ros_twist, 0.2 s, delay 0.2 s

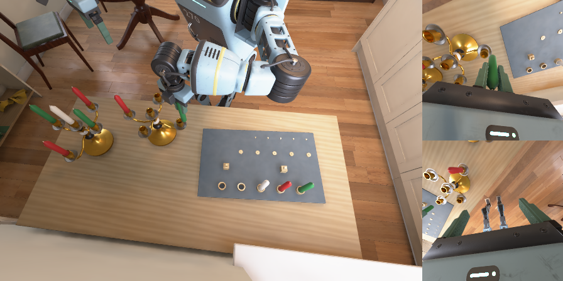R 490 -93 403, 0 0 -100, 0 -100 0, 110. L 459 253 259, 1 2 -100, -12 99 2, 20. Base. Camera 659 614 837, -29 -31 -91, -69 72 -3

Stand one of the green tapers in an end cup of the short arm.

right_twist: {linear: {x: 0.000, y: 0.000, z: 0.000}, angular: {x: 0.00, y: 0.00, z: 0.00}}
right_gripper: {position: 0.110}
left_twist: {linear: {x: -0.009, y: -0.222, z: 0.086}, angular: {x: 0.02, y: -0.01, z: -0.34}}
left_gripper: {position: 0.015}
cmd_vel: {linear: {x: 0.000, y: 0.000}, angular: {z: 0.00}}
